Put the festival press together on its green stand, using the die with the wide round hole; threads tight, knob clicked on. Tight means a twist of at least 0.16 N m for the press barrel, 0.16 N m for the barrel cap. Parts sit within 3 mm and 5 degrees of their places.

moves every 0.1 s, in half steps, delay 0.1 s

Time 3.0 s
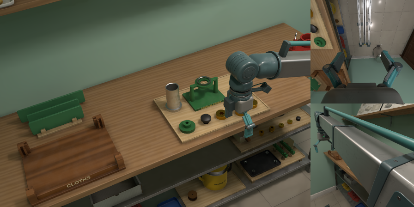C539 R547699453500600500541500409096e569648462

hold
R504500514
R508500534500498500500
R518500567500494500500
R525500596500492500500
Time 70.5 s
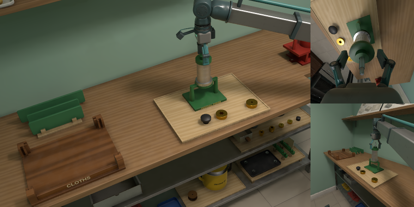C539 R530700560500600500486500599079e554650557

R500500500500382500500
R500500500500370500500
R500500500500368500500
R500500500500368500500
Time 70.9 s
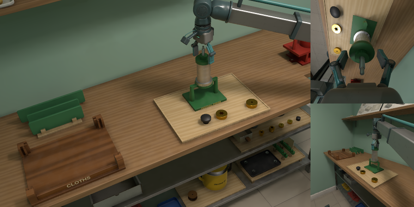C539 R530700560500600500430500572079e554650557

R500500500500368500500
R500500500500368500500
R500500500500368500500
R500500500500368500500
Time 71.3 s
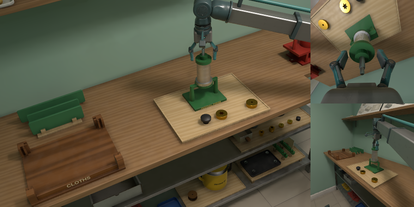C539 R530700560500600500400500499079e554650557

R500500500500368500500
R500500500500368500500
R500500500500368500500
R500500500500368500500
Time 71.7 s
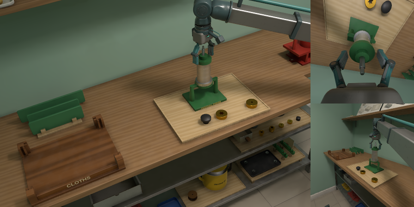C539 R530700560500600500432500426079e554650557

R500500500500368500500
R500500500500368500500
R500500500500368500500
R500500500502368501500
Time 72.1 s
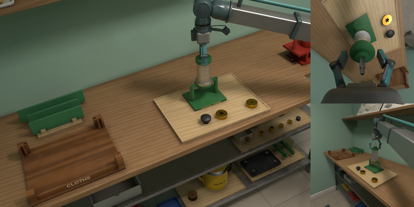C539 R530700560500600500507500400079e554650557

R500500500502368501500
R500500500500368500500
R500500500500368500500
R500500500500376500500
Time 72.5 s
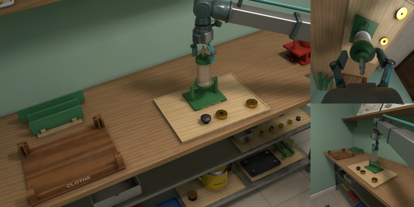C539 R530700560500600500577500436079e554650557

R500500500500414500500
R500500500500456500500
hold
R500500500500498500475
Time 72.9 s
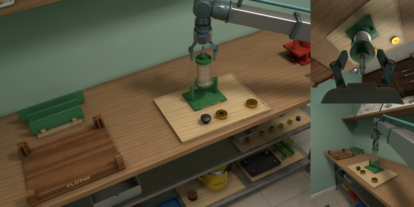C539 R530700560500600500599500489079e554650557

hold
hold
hold
hold
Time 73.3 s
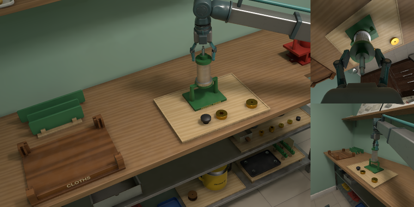C539 R530700560500600500599500490067e554650557

hold
R499500502500508500500
R499500502500546500500
R500502500500588500500
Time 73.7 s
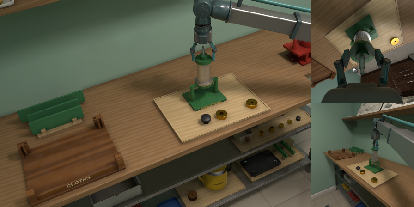C539 R530700560500600500599500489067e554649557

R500502500500618500500
R500502500500628500500
R499502502500632500500
R499502502500632500500
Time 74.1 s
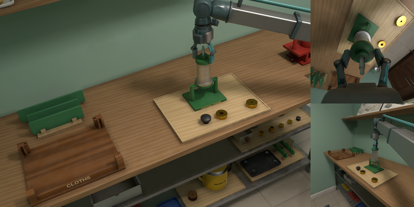C539 R530700560500600500574500433067e554650557

R499502502500632500500
R499502502500632500500
R497502501500632500500
R497502501500632500500
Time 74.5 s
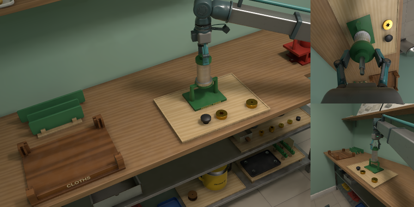C539 R530700560500600500503500400067e554650557

R499502502500632500500
R499502502500632500500
R499502502500632500500
R499502502500632500500
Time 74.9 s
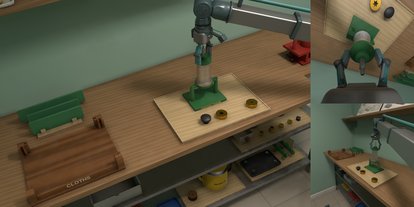C539 R530700560500600500429500429067e554650557

R499502502500632500500
R499502502500632500500
R499502502500632500500
R499502502500632500500
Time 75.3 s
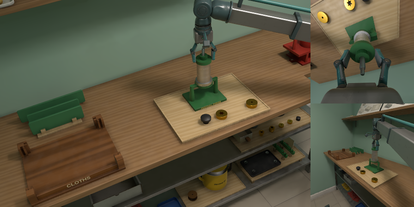C539 R530700560500600500400500503067e554650557

R499502502500632500500
R499502502500632500500
R499502502500632500500
R499502502500626500500
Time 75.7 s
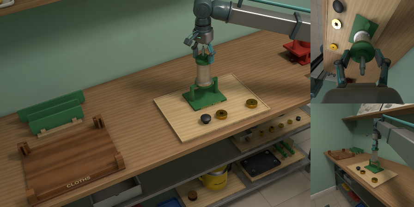C539 R530700560500600500433500574067e554650557

R499502502500588500500
hold
R499502502500514500500
hold
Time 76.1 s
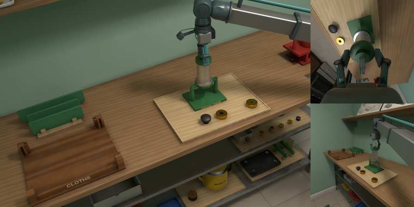C539 R530700560500600500485500599067e554650557

hold
R499502502500500500512
hold
hold
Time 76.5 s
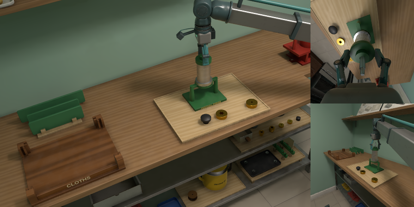C539 R530700560500600500487500599067e554650557

hold
R501498498500490500500
R501498498500454500500
R501500498500412500500
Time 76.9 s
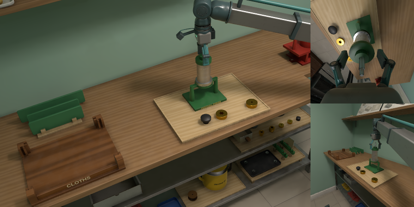C539 R530701561500600500485500599079e554650557

R500500500500382500500
R500500500500370500500
R500500500500368500500
R500500500500368500500
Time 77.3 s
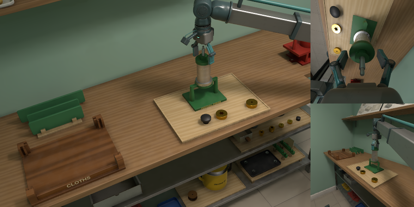C539 R530701560500600500430500572079e554650557

R500500500500368500500
R500500500500368500500
R500500500500368500500
R500500500500368500500
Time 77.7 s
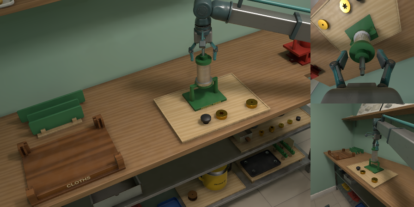C539 R530701560500600500400500499079e554650557

R500500500500368500500
R500500500500368500500
R500500500500368500500
R500500500501368498500
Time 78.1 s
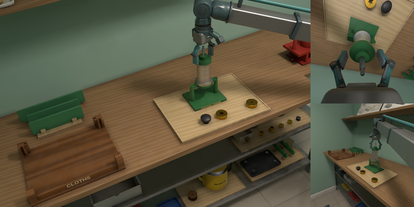C539 R530701560500600500432500426079e554650557

R500500500501368498500
R500500500500368500500
R500500500500368500500
R500500500500368500500
